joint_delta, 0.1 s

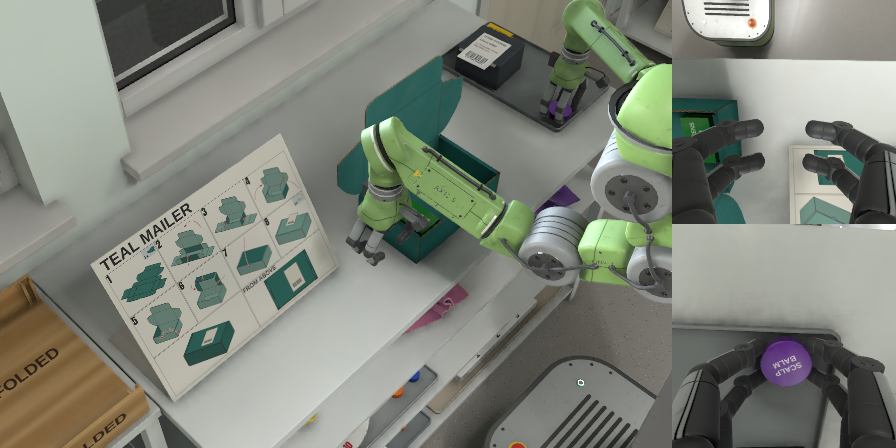R joints 21 -11 67 37 37 -113 -79, 485 -352 21, 0 0 -100, -8 100 0, 38, tips 19 -25 147, 18 29 147, -18 32 148, -18 -27 147. L joints 16 -28 84 57 60 -148 -46, 440 304 140, 0 0 -100, 0 100 0, 37, tips 18 27 131, 18 -26 131, -18 -26 131, -18 27 131. Torso joints 707. Base. Camera -204 1071 1370, 46 -46 -76, -71 -70 0

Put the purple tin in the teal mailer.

R499503495498496503501499t500500499i500500499m500493499r500501499 L499501500499500500501501i500499500m500500500r500500500 B500500500
